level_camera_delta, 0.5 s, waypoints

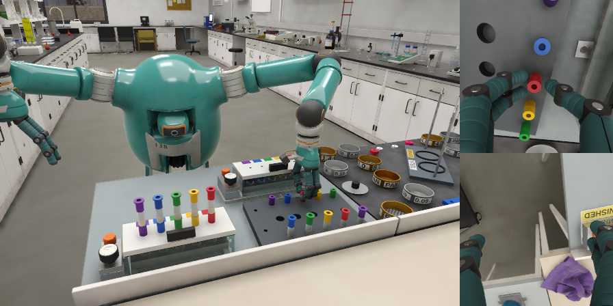R -455 290 603, 0 100 -1, 99 0 15, 126, tips 0 -75 146, 12 74 147, -12 74 147. L 216 479 779, 1 100 -4, -33 4 94, 21, tips 0 19 145, 12 -18 147, -12 -19 146. Camera 527, 0 41 91, 100 -1 0

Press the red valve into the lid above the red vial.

L500500500500500500479t500491500i500508500m500507500
